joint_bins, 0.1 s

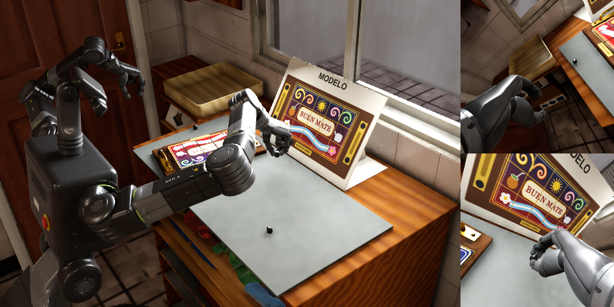R joints 126 33 -104 88 -104 77 -110, 631 -171 966, 0 0 -100, 97 -25 0, 8, tips 15 34 124, 24 57 125, 6 58 125, -10 41 57, -21 41 51. L joints 133 84 -81 120 89 -95 40, 409 382 1033, 0 0 -100, -100 -9 0, 29, tips 15 -25 124, 23 -68 125, 7 -69 125, -10 -40 66, -22 -39 59. Torso joints 163. Base. Camera -168 -1196 1811, 44 71 -54, 83 -56 -7

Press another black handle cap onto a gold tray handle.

125 115 131 119 129 128 130 0 128 128 128 128 128 128 128 128 128 128 128 128 128 128 128 128 128 128 128 128 128 128 78 128 128 128 128 128 128 128 128 128 128 128 128 128 128 128 128 128 128 128
